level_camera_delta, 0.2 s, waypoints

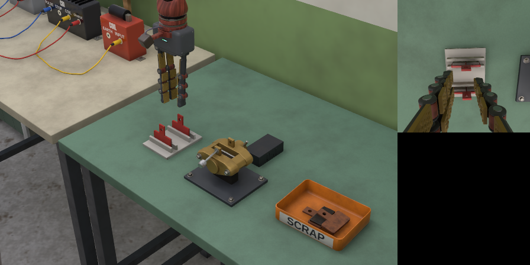R -91 779 1316, -4 100 -5, 71 -1 -71, 30. Camera 1752, -2 56 83, 100 4 0

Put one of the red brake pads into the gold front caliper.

R500516500501500500500
